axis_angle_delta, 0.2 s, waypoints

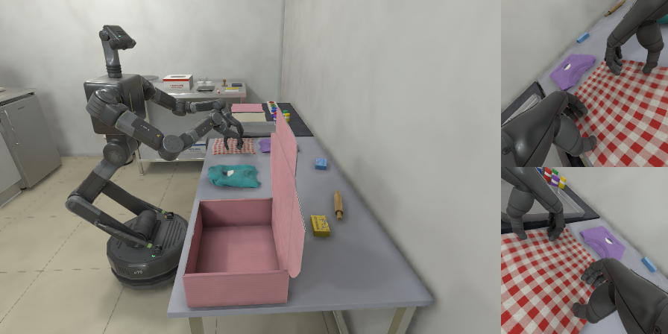R 562 68 28, 0 10 -100, 94 34 4, 46, tips 15 16 124, 21 77 125, 4 77 125, -13 78 122, -28 80 109. L 568 233 28, -1 -11 -99, -92 40 -4, 46, tips 15 -17 124, 20 -77 125, 4 -77 125, -12 -78 121, -27 -80 109. Base. Camera 606 -1361 635, 4 89 -46, 100 -4 0

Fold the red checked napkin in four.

right position: 0.0 -0.1 -1.1; rotation: 0.43 -0.88 -0.22 0.2; gripper: 4.6; thumb: 0.0 0.0 0.0; middle: 0.0 -0.1 -0.1; ring: 0.0 -0.1 0.0; little: 0.0 0.0 0.0
left position: -0.1 0.0 -1.1; rotation: 0.60 -0.77 0.22 0.2; gripper: 4.6; thumb: 0.0 0.0 0.0; middle: -0.1 0.0 0.0; ring: 0.0 0.1 0.0; little: 0.0 0.1 0.0
base: 0.0 0.0 0.0
